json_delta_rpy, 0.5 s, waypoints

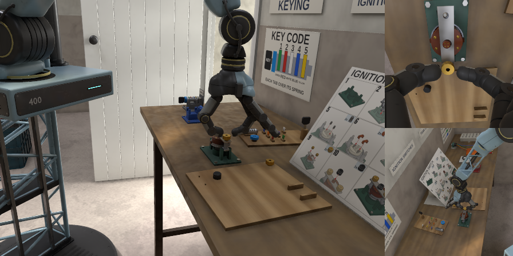R 595 201 78, -1 -1 -100, 76 65 -1, 23, tips 0 -24 158, 30 125 157, 0 22 160, -30 124 157. Camera 887 -555 376, -44 83 -33, 88 48 3

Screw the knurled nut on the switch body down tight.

{"arm": {"position": {"x": 0.5, "y": -0.2, "z": -0.3}, "rotation": {"roll": 0.4, "pitch": 0.1, "yaw": 5.4}, "grip": 0.13, "thumb": {"thumb_x": 0.0, "thumb_y": 2.0, "thumb_z": 0.0}, "index": {"index_x": 0.0, "index_y": 0.2, "index_z": 0.0}, "middle": {"middle_x": 0.0, "middle_y": -2.0, "middle_z": 0.0}, "ring": {"ring_x": 0.0, "ring_y": -0.1, "ring_z": 0.1}}}
